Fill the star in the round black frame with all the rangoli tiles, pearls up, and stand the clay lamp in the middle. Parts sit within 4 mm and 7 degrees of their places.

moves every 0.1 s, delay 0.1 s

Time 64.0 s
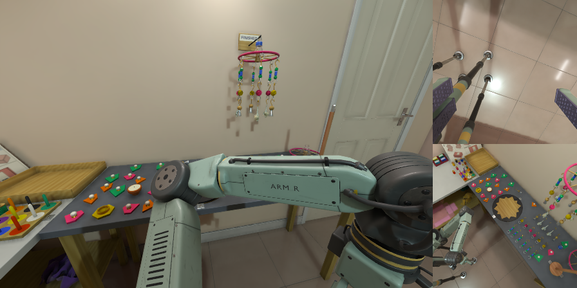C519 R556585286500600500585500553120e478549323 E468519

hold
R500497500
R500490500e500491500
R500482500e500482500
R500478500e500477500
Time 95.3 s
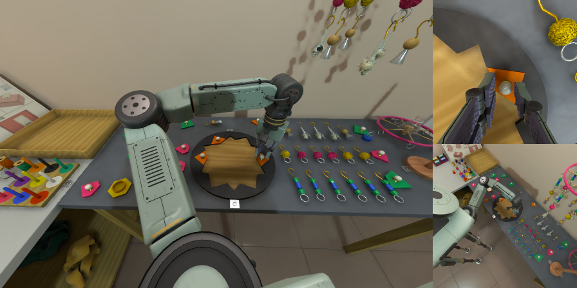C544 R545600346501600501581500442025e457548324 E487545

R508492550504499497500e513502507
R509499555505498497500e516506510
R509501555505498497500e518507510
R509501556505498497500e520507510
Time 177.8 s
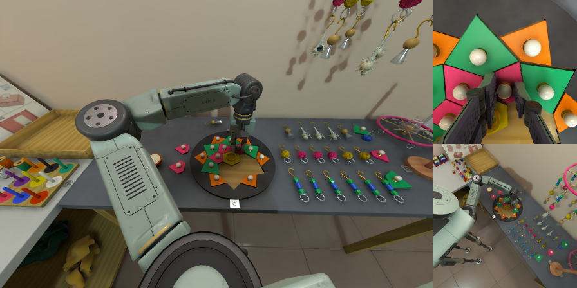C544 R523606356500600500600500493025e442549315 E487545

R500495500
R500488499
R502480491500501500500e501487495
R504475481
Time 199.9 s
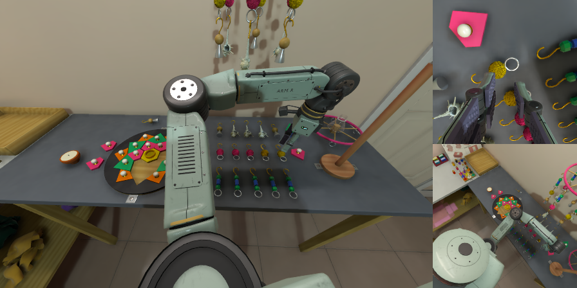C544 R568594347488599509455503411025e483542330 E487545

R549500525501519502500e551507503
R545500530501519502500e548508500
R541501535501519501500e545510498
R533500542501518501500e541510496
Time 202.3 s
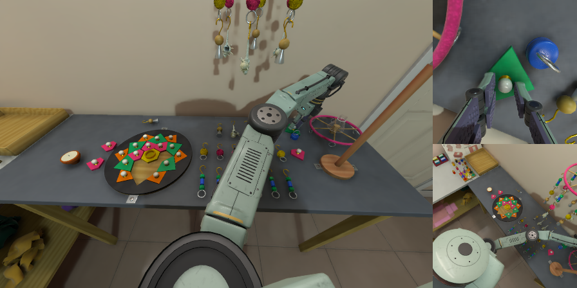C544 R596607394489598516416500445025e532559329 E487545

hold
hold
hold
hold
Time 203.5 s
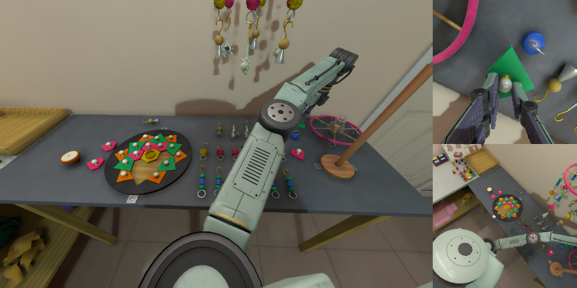C544 R596594393490598516416500445017e537554325 E487545

R503496459e463487510
R498499451e462489510
R493500446e461490509
R483501447e459491508
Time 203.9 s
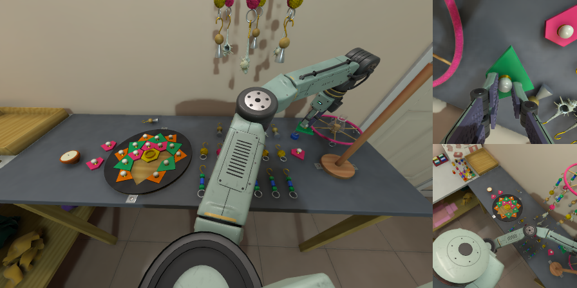C544 R597592375489598517416501446017e523548329 E487545

R474501450499499500500e457491506
R466501456498495500500e457492503
R461501459498490500500e457492501
R455501464498488500500e455492499
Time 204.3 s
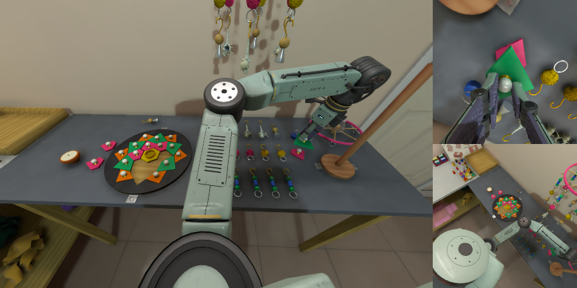C544 R585592355489598517419501442017e505544331 E487545

R452500470498488501500e455492496
R449500474499487501500e453494493
R449501477499487500500e453495491
R448501480499488500500e451496488
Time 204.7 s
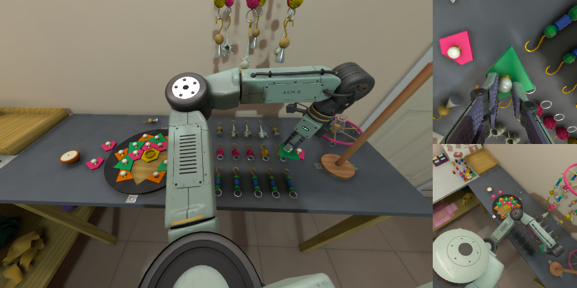C544 R564592342487598515430502428017e485540330 E487545

R446501482498488501500e451496484
R444501484498488501500
R444500486499487500500
R444500488499487500500e450503474
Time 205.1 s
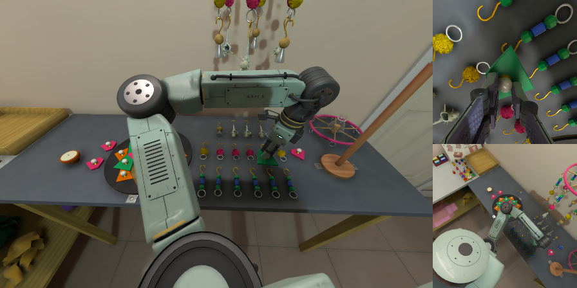C544 R541592335485598512444501417017e463539323 E487545

R443501489499487501500e450503470
R444501490499488501500e453505467
R445500492499488501500e454508465
R444500493499488500500e456511461
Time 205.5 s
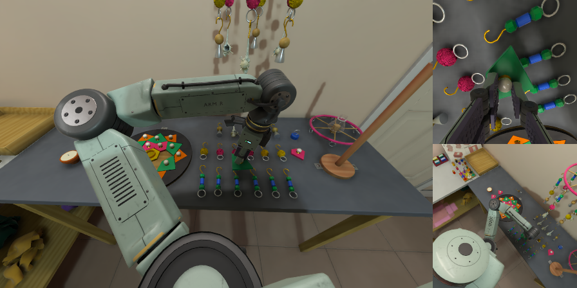C544 R517593330483598508460501409017e442541311 E487545

R442501494500488500500e457512456
R442501494500488501500e462510453
R442500495499487501500e468498445
R445500496499488500500e474497445
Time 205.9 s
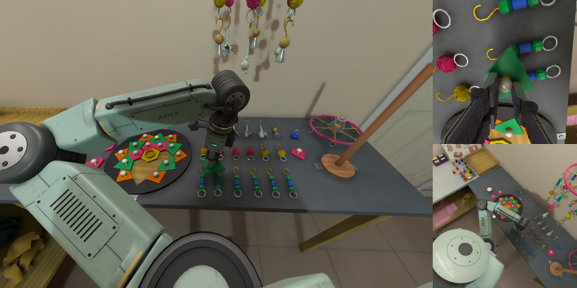C544 R493593328482598505476501403017e423546292 E487545

R444500497500488500500e478503448
R443501498500488501500e484497447
R442501498500488501500e489496449
R444500498500488501500e490504457
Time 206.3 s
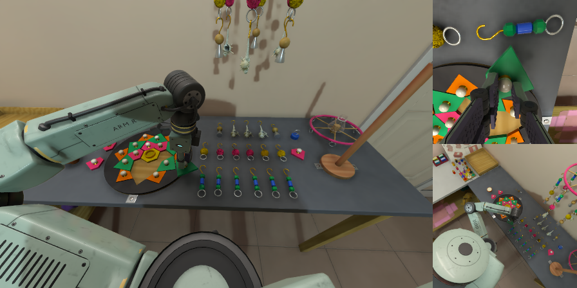C544 R469593327481598501494500400017e414546269 E487545

R444500499500488500500e492510465
R443501500500488501500e497500465
R444502500500488501500e502490467
R452508500500488501500e501496476
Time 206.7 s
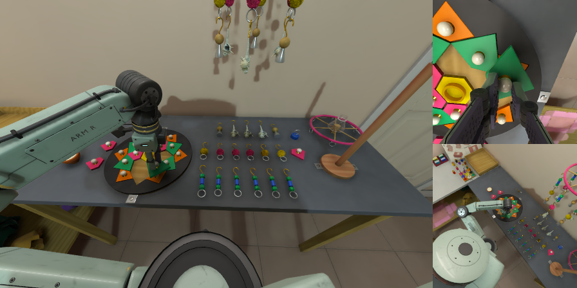C544 R445593326482598497512500401017e411547252 E487545

R461515500501489501500e498506486
R478518501501491501500e497508494
R493516501500492501500e498504500
hold
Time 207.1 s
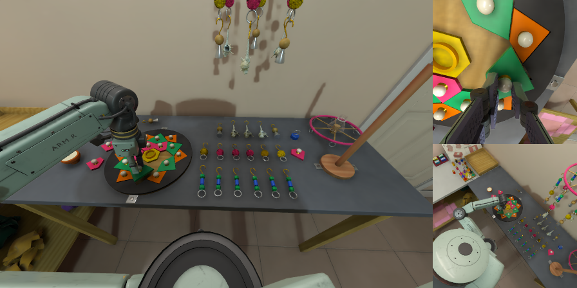C544 R431600326482598495527500404017e410548245 E487545

R501503500500499500500
hold
hold
R500503501
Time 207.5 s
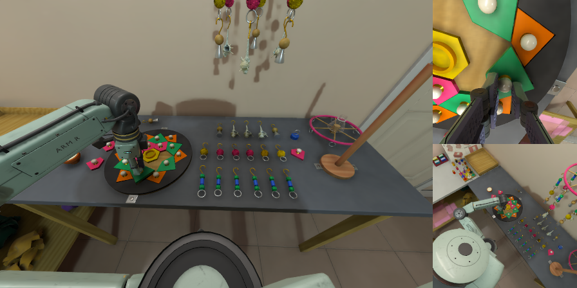C544 R431601326482598495530500404017e410549245 E487545

R499506501
R499507499
R499507498
R499506499
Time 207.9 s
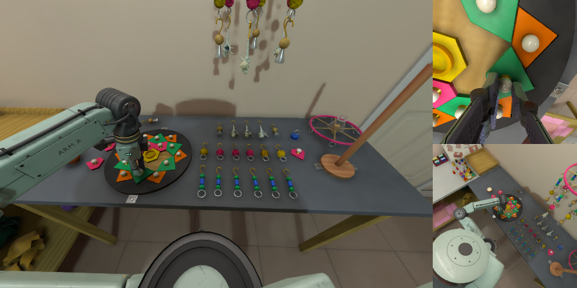C544 R431604326482598494529500404017e410550245 E487545

R500504500500499500510
R500502500500499500508
R500501500500500500500
R500500500
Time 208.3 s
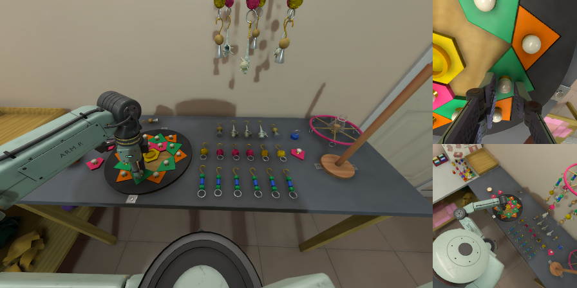C544 R430605326482598494530500405025e409551245 E487545

R500499500
R500494500
R499488501
R491481507501501499500
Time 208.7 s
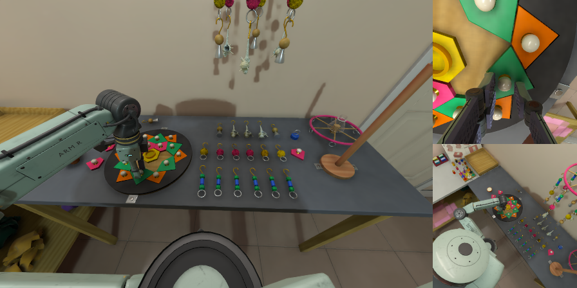C544 R430604326482598494530500405025e409551245 E487545

R482478515501501497500e502494505
R470484523501501496500e501498512
R462493530501502496500e499504520
R458499533501502497500e498508523
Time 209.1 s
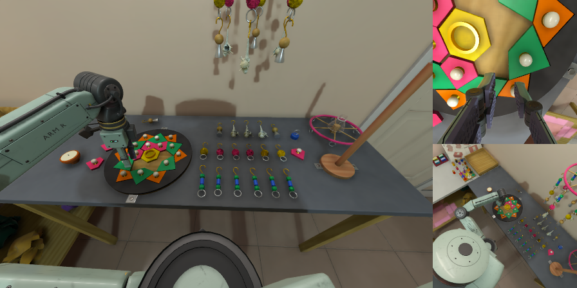C544 R421596333487599496528500404025e410549247 E487545

R458501533501502497500e499508526
R458501533502501497500e500508528
R458501533502501497500e502506531
R457501534502502497500
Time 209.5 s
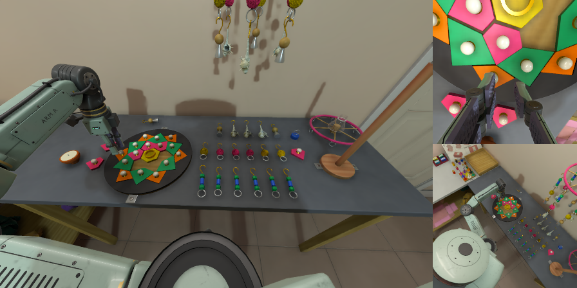C544 R403596347493600497527499404025e410552259 E487545

R458501533502502498500
R462503530501502498500
R468505526501501498500
R480509517502501498500
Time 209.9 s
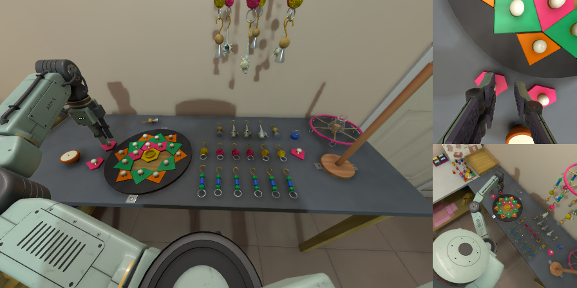C544 R386596361498600499524499403025e412555275 E487545

R491511507502501499500
R497508502501501500500
hold
hold
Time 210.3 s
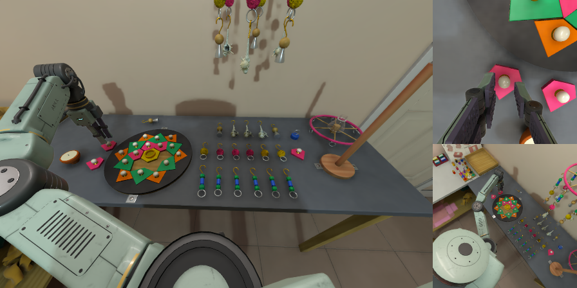C544 R382600364500600500523500403025e414558281 E487545

hold
R500508499e498501498
R499516499e497505496
R499517500e497507497
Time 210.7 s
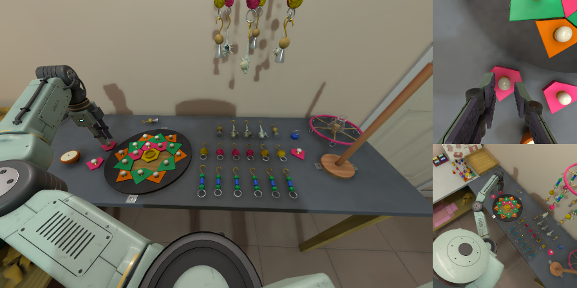C544 R382602364500600500523500403025e414558281 E487545

R500513500e498505497
R500507500e499503499
hold
R500500500
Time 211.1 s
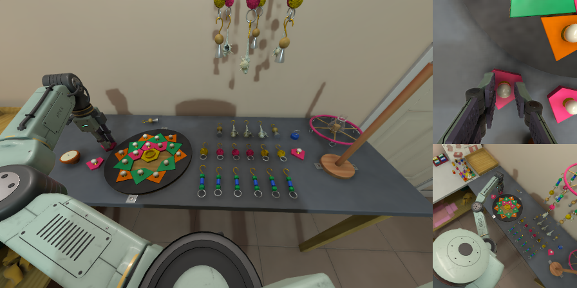C544 R382606364500600500523500403025e413561280 E487545

R500500500500500500475
R500500500
hold
hold
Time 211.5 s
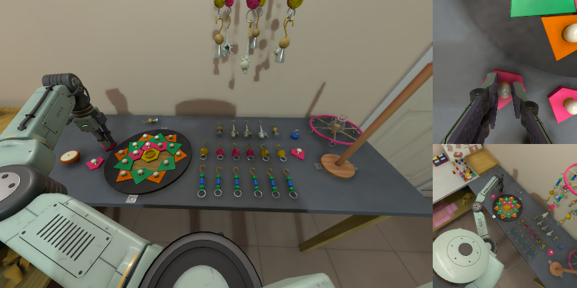C544 R382607364500600500523500403017e413561280 E487545

hold
hold
R500499500
R500494500
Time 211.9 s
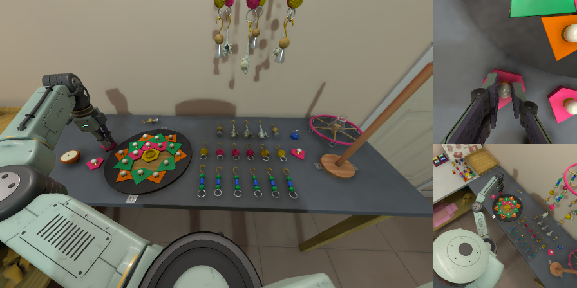C544 R382607364500600500523500403016e413561280 E487545

R500488500500499500500
R502482499500492500500
R504479498500485500500
R509480496500482500500
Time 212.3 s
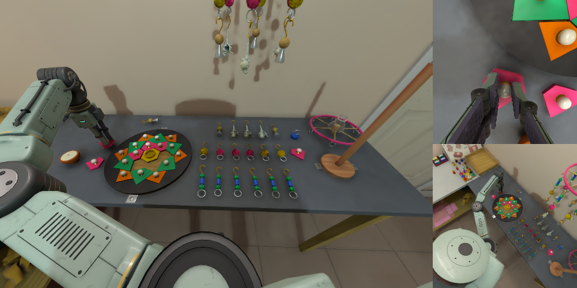C544 R382601363500600500530500405016e413559280 E487545

R513484494500481500500
R517489491500481500500e497490486
R520493490500481499500
R521496490500481499500
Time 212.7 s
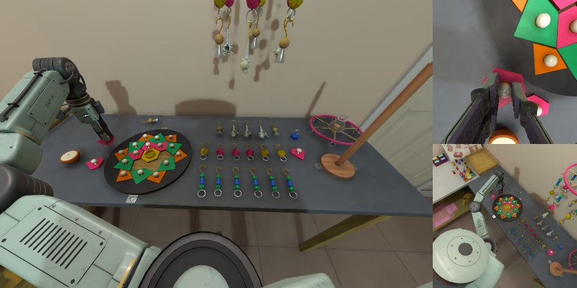C544 R388595360499600501556501417016e413555276 E487545

R521499490499481499500
R521500490499481499500
R521500490500482499500e498495486
R521500490500482499500
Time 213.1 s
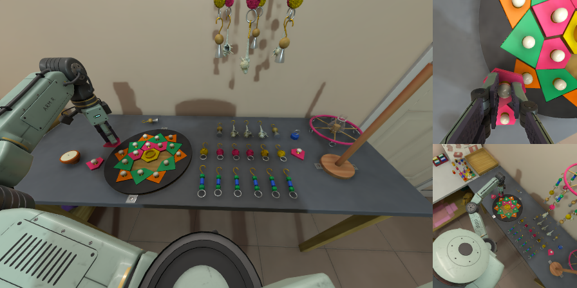C544 R397594356500600500576500435016e411553270 E487545

R522500490500481500500
R522500490500481500500
R522500490500481499500
R520500490500481499500e500493490
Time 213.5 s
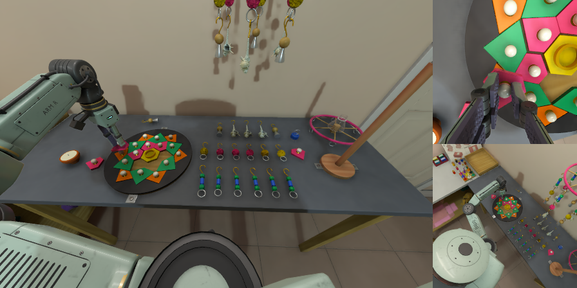C544 R406594352499600501590501456016e411551264 E487545

R521500490499481499500e501491490
R521500490499481500500e501492490
R521500490500481499500e501493490
R521500490500481499500
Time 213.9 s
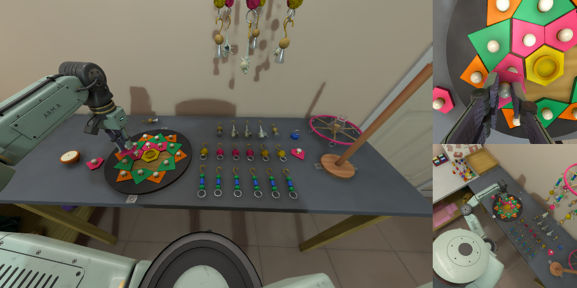C544 R416594348499600500599501486016e411549259 E487545

R521499490500481499500
R521499491500482500500
R522500490500481500500
R522500490500481500500
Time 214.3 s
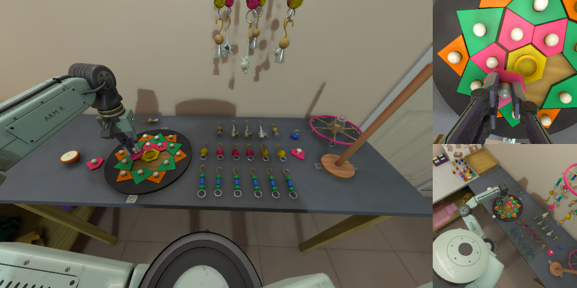C544 R425594343500600500599500514016e411545255 E487545

R521501490500481499500e501498494
R521502490500482499500e498505496
R520504491499482499500
R517508492499481500500
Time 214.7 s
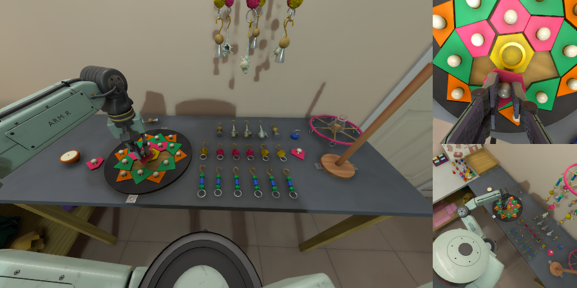C544 R434595339500600501591500541016e412545252 E487545

R514513493500481500500
R508515496500485499500e497508498
R502513499500489499500e494518502
R500509501500493500500e495514502
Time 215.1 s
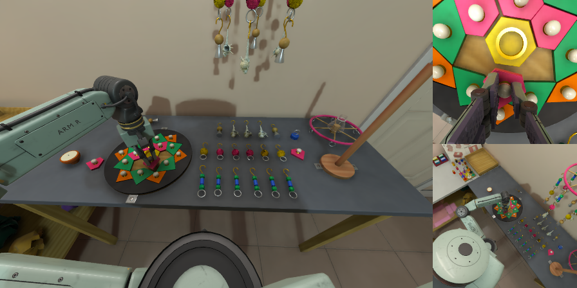C544 R439600337500600500578500562016e411545251 E487545

Re498505501
hold
hold
R499504500500499500500
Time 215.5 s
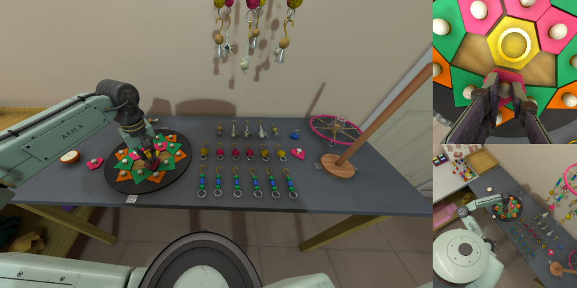C544 R439601337500600500576500565016e410549251 E487545

R499507501500498500500
R500509501
R500508500
R500506500
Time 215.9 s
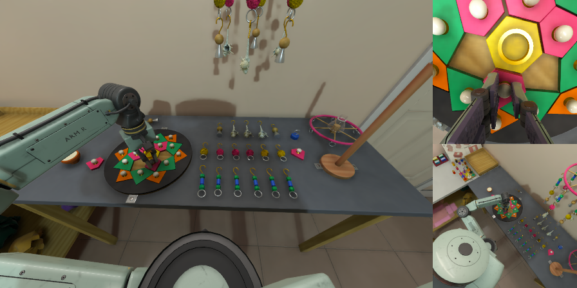C544 R439604337500600500575500567016e410550252 E487545

R500503500500500500510
R500502500500500500509
hold
hold
